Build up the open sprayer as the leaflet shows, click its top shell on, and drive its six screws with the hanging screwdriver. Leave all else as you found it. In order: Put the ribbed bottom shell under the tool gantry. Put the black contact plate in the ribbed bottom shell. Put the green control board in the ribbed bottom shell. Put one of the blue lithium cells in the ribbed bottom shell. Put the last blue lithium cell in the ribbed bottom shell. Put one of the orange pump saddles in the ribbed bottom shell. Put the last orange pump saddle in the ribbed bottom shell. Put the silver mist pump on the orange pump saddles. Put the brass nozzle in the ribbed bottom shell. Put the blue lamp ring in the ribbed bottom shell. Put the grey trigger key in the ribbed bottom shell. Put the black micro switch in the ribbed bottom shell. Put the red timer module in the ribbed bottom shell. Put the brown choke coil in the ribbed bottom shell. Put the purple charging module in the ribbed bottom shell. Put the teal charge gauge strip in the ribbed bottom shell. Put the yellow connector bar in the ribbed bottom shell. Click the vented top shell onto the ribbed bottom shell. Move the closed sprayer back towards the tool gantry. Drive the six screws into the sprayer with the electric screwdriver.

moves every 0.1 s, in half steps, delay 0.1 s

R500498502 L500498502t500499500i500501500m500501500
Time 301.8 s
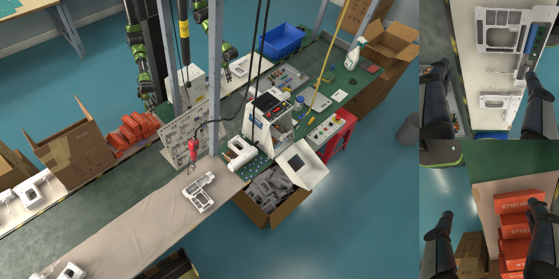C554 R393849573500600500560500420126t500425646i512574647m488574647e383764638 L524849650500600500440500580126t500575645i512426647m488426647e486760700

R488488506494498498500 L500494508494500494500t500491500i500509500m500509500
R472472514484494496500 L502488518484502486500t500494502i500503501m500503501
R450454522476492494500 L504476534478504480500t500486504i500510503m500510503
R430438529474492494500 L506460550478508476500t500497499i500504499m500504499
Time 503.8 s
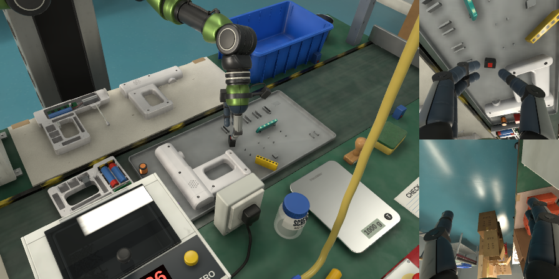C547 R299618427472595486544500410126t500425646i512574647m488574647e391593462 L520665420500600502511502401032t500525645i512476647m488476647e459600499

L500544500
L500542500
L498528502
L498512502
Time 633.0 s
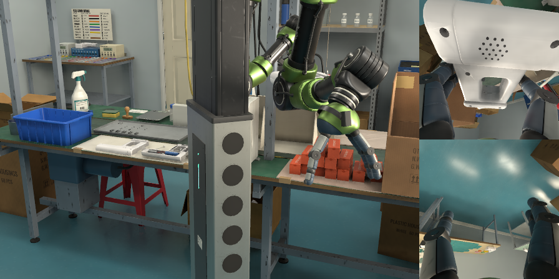C517 R568592482506595470598500518126t500425646i512574647m488574647e560567580 L593582703530595507477500597087t500552645i512448647m488448647e519572640

B508502500
B509502500
B509502499
B510502499
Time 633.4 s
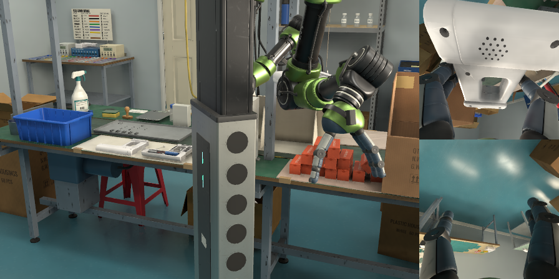C517 R571592484506595470598500518126t500425646i512574647m488574647e563567582 L596582706530595507477500597087t500552645i512448647m488448647e522572641

B510502499
B510502500
B510502500
B510502500
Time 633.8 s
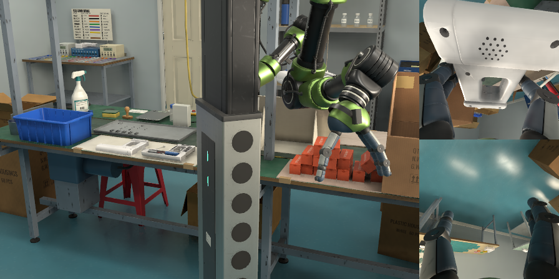C517 R575592486506595470598500518126t500425646i512574647m488574647e566567584 L600582708530595507478500597087t500552645i512448647m488448647e526572644

B509501499
B508501499
B507501500
B506502500
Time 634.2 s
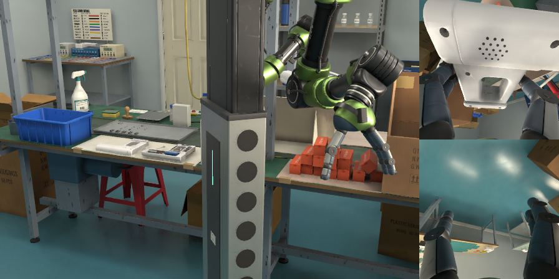C517 R578592488506595470598500518126t500425646i512574647m488574647e570567586 L604582709530595507478500597087t500552645i512448647m488448647e530572645

B505501500
B504501500
hold
hold
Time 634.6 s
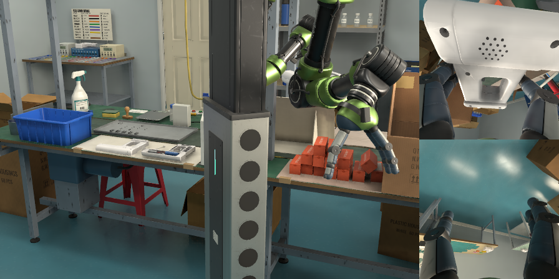C517 R580592489506595470598500518126t500425646i512574647m488574647e572567587 L606582711530595507478500597087t500552645i512448647m488448647e532572647

B502500500
B504501499
B506501499
B507501500
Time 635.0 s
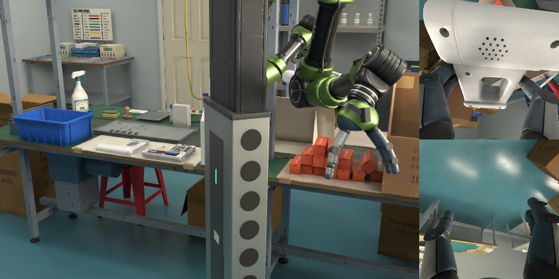C517 R581592489506595470598500518126t500425646i512574647m488574647e573567588 L606581711530595507478500598087t500552645i512448647m488448647e532572647

B509502500
B509502499
B509502499
B508502500
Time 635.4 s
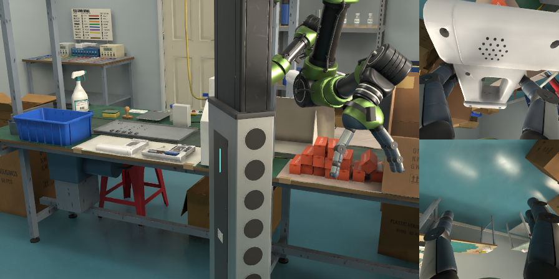C517 R584592492506595470598500517126t500425646i512574647m488574647e576567589 L610582713530595507478500598087t500552645i512448647m488448647e536572649

B508501500
B506501500
hold
hold
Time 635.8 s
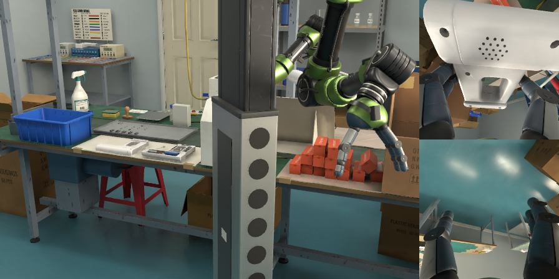C517 R587592493506595470598500517126t500425646i512574647m488574647e579567591 L613582714530595507478500598087t500552645i512448647m488448647e539572651

B501500499
B503501499
B504502498
B504503498
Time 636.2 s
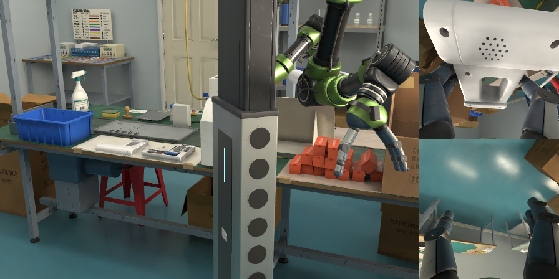C517 R587592493506595470599499517126t500425646i512574647m488574647e580567592 L613581714530595507478500598087t500552645i512448647m488448647e540572651

B505504497
B507504496
B508505496
B508505496
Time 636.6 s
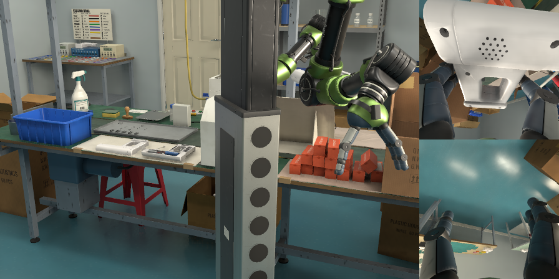C517 R588592496505595470599500516126t500425646i512574647m488574647e582567594 L617582716530595506479500598087t500552645i512448647m488448647e542572654

B508505496
B509505495
B509506495
B509506495
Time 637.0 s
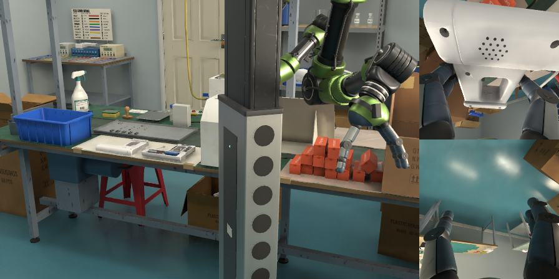C517 R589592498505595469599500515126t500425646i512574647m488574647e584567597 L622582719530595506481500598087t500552645i512448647m488448647e546572658

B508505496
B508505496
B507504496
B506504497
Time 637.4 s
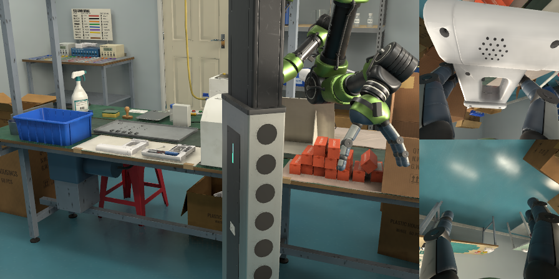C517 R591592501504595469599500513126t500425646i512574647m488574647e587567600 L626582721530595506482500598087t500552645i512448647m488448647e549572661

B505503498
B504503498
hold
B501501499
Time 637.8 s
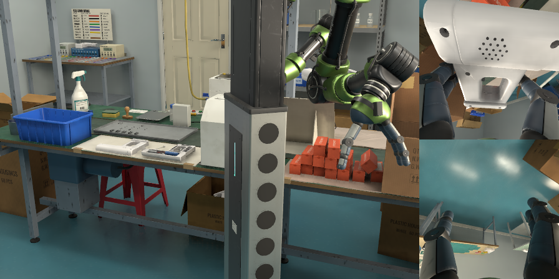C517 R591592503504595469599500513126t500425646i512574647m488574647e588567601 L628582722530595505483500598087t500552645i512448647m488448647e550572662

hold
B502501499
B503501499
B504502498
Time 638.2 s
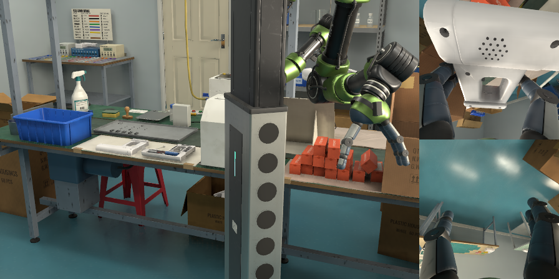C517 R591592503504595469599500513126t500425646i512574647m488574647e588567601 L628581722530595505483500599087t500552645i512448647m488448647e551572663

B505503497
B506504497
B507505496
B508505496
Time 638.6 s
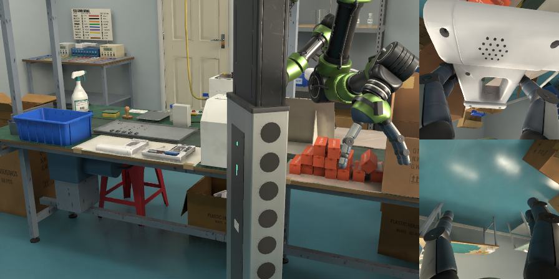C517 R593592505504595469599500512126t500425646i512574647m488574647e590567603 L631582724530595505484500599087t500552645i512448647m488448647e554572665

B508505496
B508505496
B509506495
B509506495
